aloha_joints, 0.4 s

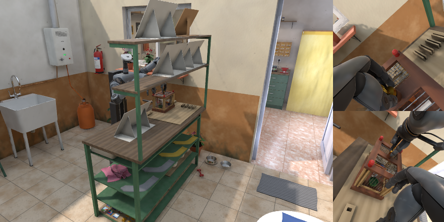R joints 47 53 -19 126 94 -90 -6, 467 -80 1174, -1 0 -100, 21 98 -1, 70, tips 16 3 124, 27 90 125, 6 90 125, -13 40 66. L joints 124 60 -113 104 -79 101 -39, 475 173 1145, 0 1 -100, -6 -100 -1, 15, tips 17 -29 123, 25 -60 125, 6 -61 124, -14 -42 56. Torso joints 711. Base. Camera 1816 -1952 1857, -49 80 -36, 85 52 0
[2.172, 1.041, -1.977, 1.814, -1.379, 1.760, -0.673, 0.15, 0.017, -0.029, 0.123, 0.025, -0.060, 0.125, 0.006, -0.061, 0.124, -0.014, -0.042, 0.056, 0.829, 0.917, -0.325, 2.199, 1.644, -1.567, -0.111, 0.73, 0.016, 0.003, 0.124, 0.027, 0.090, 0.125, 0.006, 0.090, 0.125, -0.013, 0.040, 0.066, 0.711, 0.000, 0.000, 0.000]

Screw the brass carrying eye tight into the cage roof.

[2.192, 1.336, -1.911, 2.127, -1.699, 1.448, -1.326, 0.00, 0.019, -0.050, 0.117, 0.024, -0.048, 0.121, 0.006, -0.053, 0.121, -0.013, -0.042, 0.056, 0.830, 0.917, -0.326, 2.199, 1.643, -1.567, -0.109, 0.73, 0.016, 0.003, 0.124, 0.027, 0.090, 0.125, 0.006, 0.090, 0.125, -0.013, 0.040, 0.066, 0.711, 0.000, 0.000, 0.000]
